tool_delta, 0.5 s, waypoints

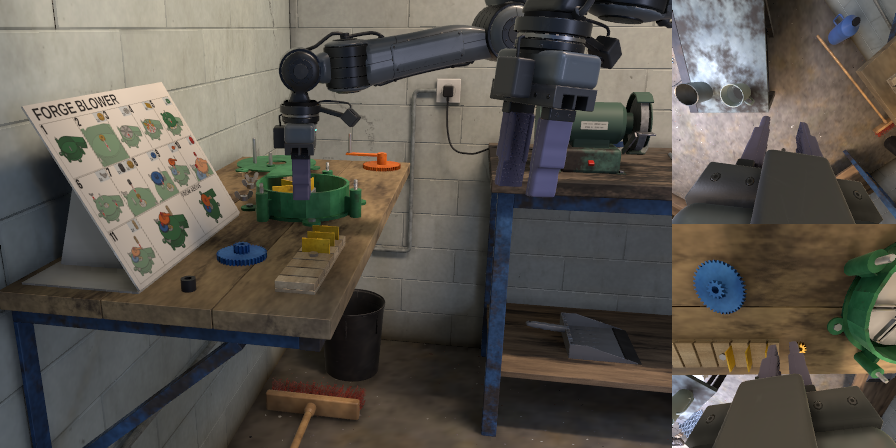R -61 275 1116, 0 100 1, 1 -1 100, 17. L 187 145 635, -11 99 -5, -38 0 92, 39. Base. Camera 1217, 0 29 96, 100 0 0

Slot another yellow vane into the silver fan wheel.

R471387520500500521500 L500500500 B500500500
